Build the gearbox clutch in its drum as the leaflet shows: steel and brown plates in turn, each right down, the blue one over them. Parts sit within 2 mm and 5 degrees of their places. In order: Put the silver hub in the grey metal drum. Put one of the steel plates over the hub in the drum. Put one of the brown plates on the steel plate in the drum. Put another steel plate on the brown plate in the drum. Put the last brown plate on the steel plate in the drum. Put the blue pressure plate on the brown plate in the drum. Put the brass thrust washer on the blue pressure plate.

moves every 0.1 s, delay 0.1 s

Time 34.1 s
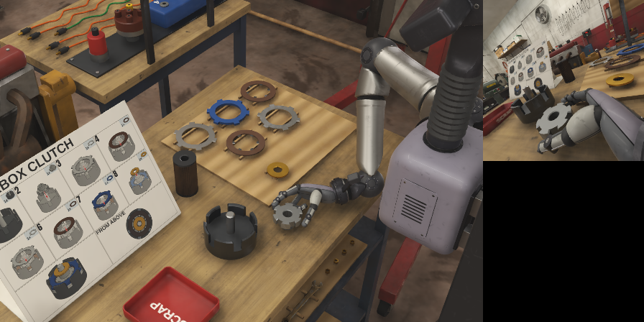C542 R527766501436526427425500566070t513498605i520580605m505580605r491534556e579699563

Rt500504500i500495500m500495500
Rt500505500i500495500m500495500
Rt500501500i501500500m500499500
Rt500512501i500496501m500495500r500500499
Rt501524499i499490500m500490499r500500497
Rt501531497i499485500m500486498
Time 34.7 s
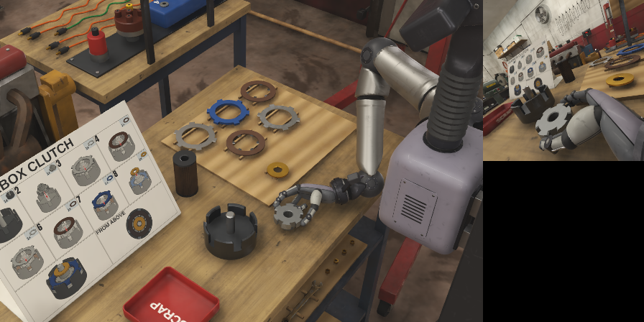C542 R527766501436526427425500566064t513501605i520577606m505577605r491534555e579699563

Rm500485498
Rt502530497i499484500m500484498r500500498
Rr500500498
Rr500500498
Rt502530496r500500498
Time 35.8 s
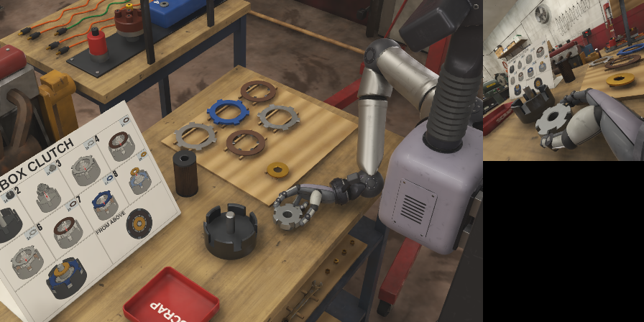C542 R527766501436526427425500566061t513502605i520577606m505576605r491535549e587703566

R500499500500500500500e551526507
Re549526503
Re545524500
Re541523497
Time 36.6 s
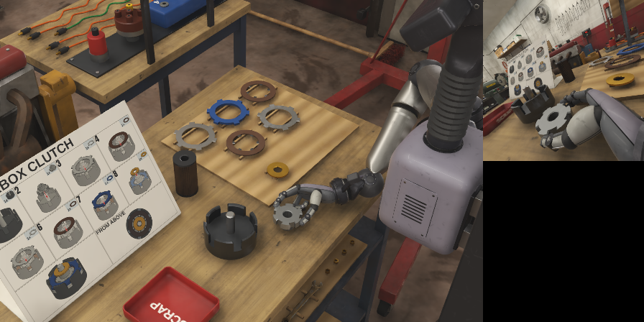C542 R527766501437526427425500566061t513502605i520577606m505576605r491536547e612717566

R498493502501500499500e519507495
R496487505503500497500
R492480511506500495500
R489477518509500492500
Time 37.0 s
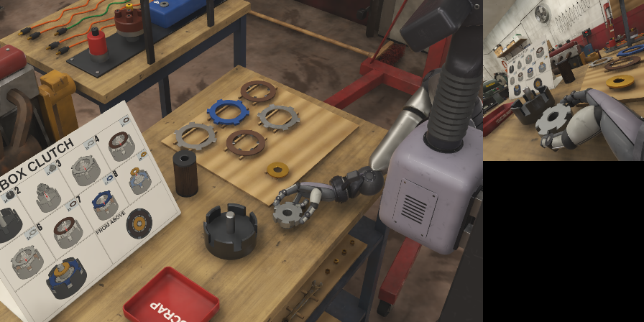C542 R526763502437528428425500566061t513502605i520577606m505576605r491536547e619719564

R488477525513499489500
R487480530516498487500
R487482534518497485500
R487483535518497484500
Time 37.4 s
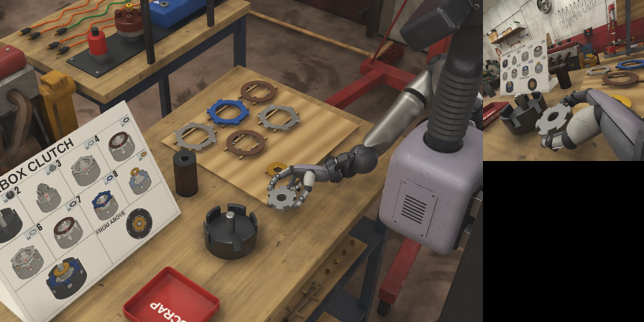C542 R522757511442546432424500565061t513502605i520577606m505576605r491536547e619707567

R487484536519498484500
R488485535519498484500
R492487533520499484500
R497489530520499484500
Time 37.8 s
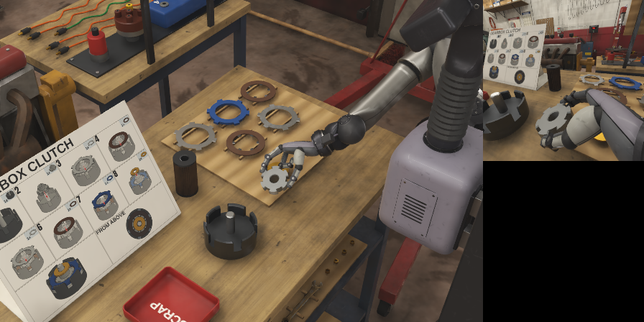C542 R519753523454568443422500563061t513502605i520577606m505576605r491536547e614690568

R502492528520500484500e483449491
R505494526520500484500e483452488
R507495525520501484500e482454486
R508495524521501483500e479455483
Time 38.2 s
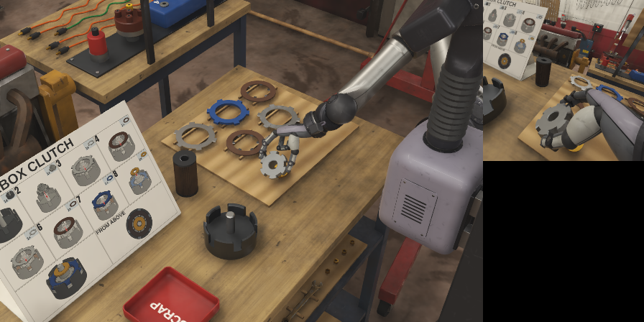C542 R520751533469586460422500562061t513502605i520577606m505576605r491536547e608674565

R508496524521501483500e478458481
R508496524520500483500e476460478
R508497524520500484500
R508497523520500484500
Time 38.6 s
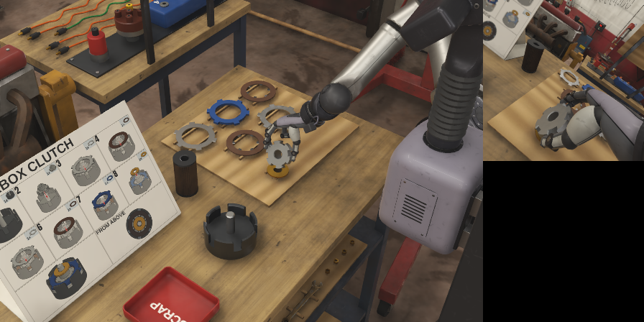C542 R523751542486597482422501563061t513502605i520577606m505576605r491536547e601661559

R508497523520501484500
R508498522520501484500
R509500520520501484500
R510502517520501484500
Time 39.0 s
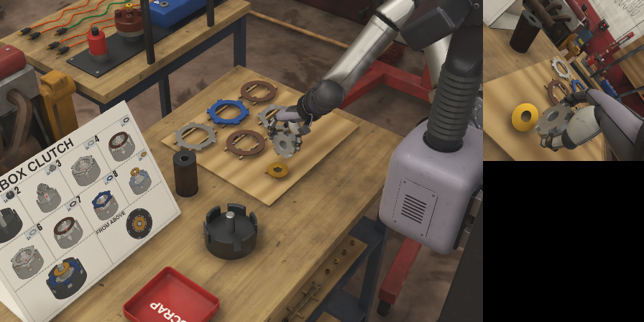C542 R526750551504600504423500563061t513502605i520577606m505576605r491536547e592652551

R512504514520501484500
R513505512520501484500
R514506510520501484500e469502485
R514507510519501483500
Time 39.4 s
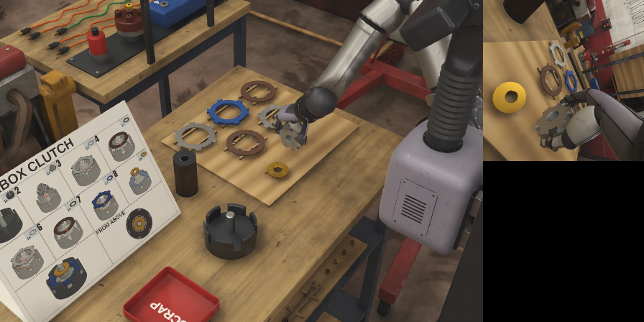C542 R531752557521594526423500564061t513502605i520577606m505576605r491536547e581650544

R514508510519501483500
R514508510519501483500e463507478
R514508510520500484500
R514508510520500484500
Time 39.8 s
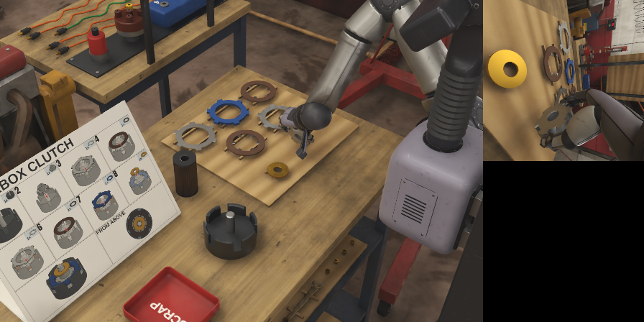C542 R536754561539581544424500565061t513502605i520577606m505576605r491536547e570652538

R515508511519501484500
R514508510517501485500
R512506509515501487500
R509505506512500489500
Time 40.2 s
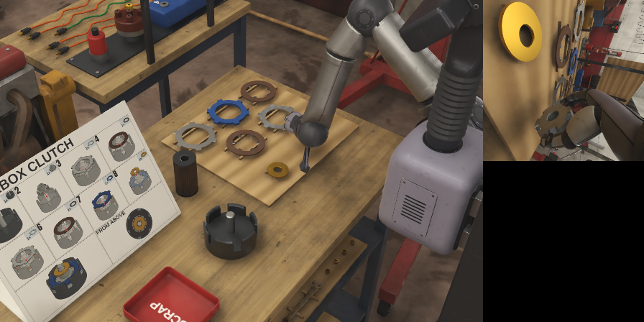C542 R541756565550564558425500566061t514502605i520577606m505576605r491536547e562657534

R506503505509500492500
R505502503506500495500
Rt500530496i498484499m501485498
hold
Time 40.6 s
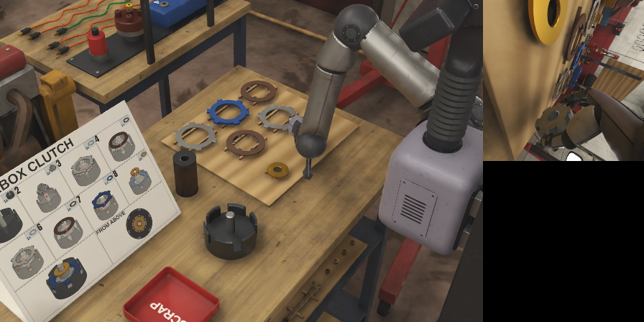C542 R544758567557551565425500566061t514502605i520577606m505576605r491536547e556662531

hold
hold
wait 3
R500504499
R500508500
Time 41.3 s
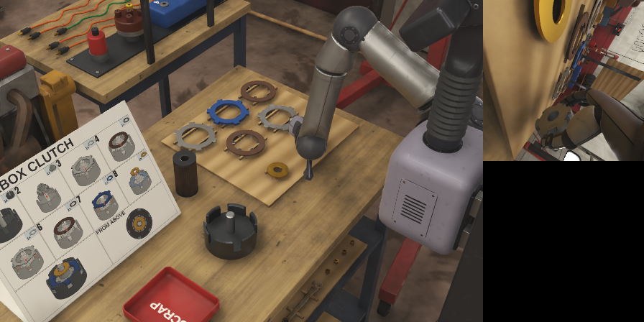C542 R544758568557550565425500566061t513502605i520576605m505576605r491536547e556662531

R500511499
R499510499
R498508497
R497506496
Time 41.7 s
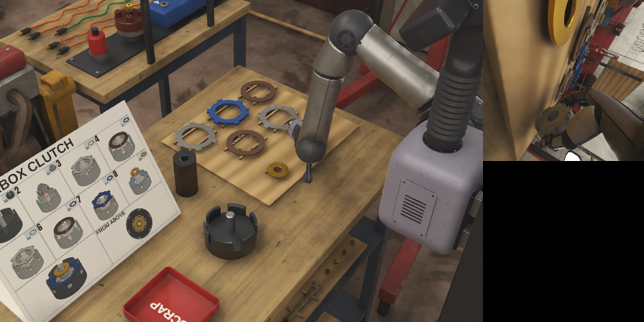C542 R544761568557550565425500566061t513502605i520576605m505576605r491536547e554665531

R497505495
R497505495
R497505495
R498505496t501523499i499489500m500489499
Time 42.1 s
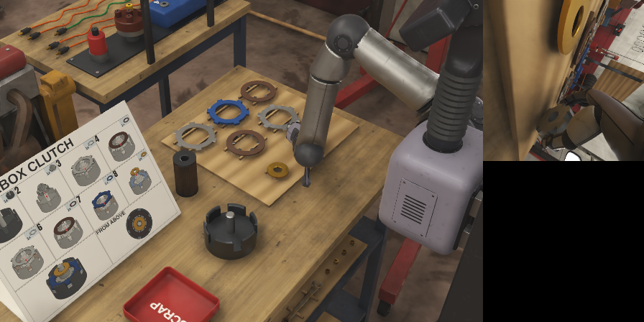C542 R543763567557550565425500566062t512502605i520576605m505576605r491536547e553667531

Rt501508500i500496500m500496500
R500502498t501499500i500501500m500501500
Rt501498500i500502500m500502500
Rt500496500i500504500m500504500
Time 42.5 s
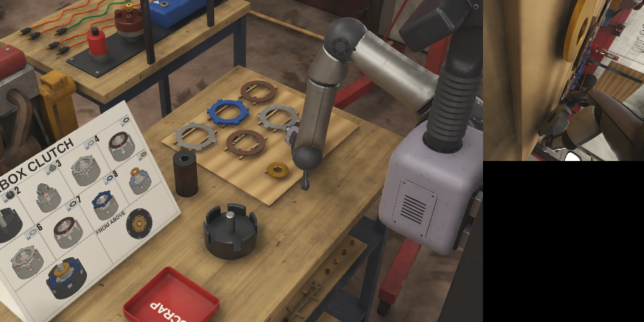C542 R542764566557550565425500566061t512502604i520576605m505576605r491536547e552668530

Rt500492500i500508500m500508500r500499503
Rr500499504
Rr500499504
Rt501499500r500499505
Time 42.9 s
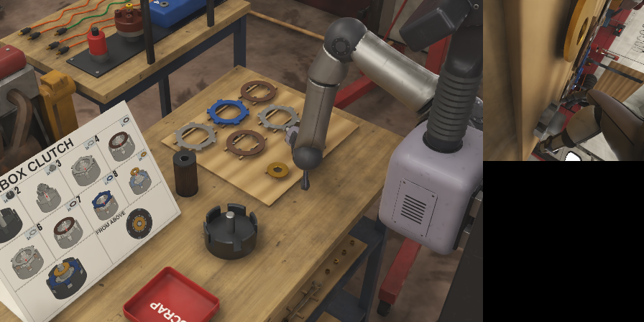C542 R542764566557550565425500566076t512495605i520584605m505583605r491535549e552668530

R500497500498500501500r500499504
R500494500496500503500
R501490500493500506500r500500502
R501488499491500509500t500504500i500495500m500495500
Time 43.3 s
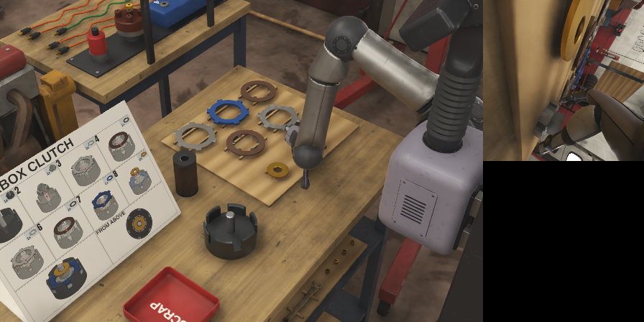C542 R542763566556553564425500566078t513494605i520585605m505584605r491534554e554666532

R501488500489500510500t500512500i500488500m500487500
R501489500487500511500i500488500
R502491501485500513500t500510499i500489500m500489500
R502492501484500515500t500503500i500495500m500495500
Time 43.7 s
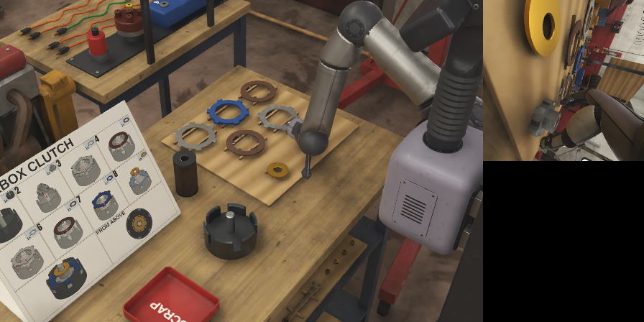C542 R542760566549567556425500566056t513504605i520573605m505573605r491534555e563658536

R502493501483500517500t500505500i500496500m500496500
R502493501482500517500t500507500i500497500m500497500
R502494501481499518500t500502500i500499500m500499500
R502494501481499518500t500506500i500496500m500496500r500500499e555494527
